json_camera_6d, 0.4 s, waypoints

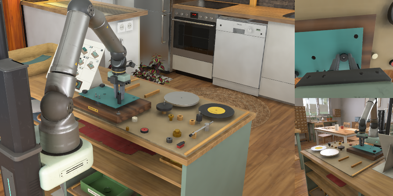R -138 -9 1836, -1 92 39, 77 25 -59, 26. Base. Camera 784, 1 -92 -38
{"arm": {"position": [-0.138, -0.009, 1.836], "rotation": [0.640, -0.290, 0.712, 0.768, 0.254, -0.588], "gripper": 0.026}, "base": [0.000, 0.000, 0.000]}

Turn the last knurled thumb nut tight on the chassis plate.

{"arm": {"position": [-0.138, -0.009, 1.835], "rotation": [0.999, 0.019, -0.027, -0.033, 0.386, -0.922], "gripper": 0.016}, "base": [0.000, 0.000, 0.000]}
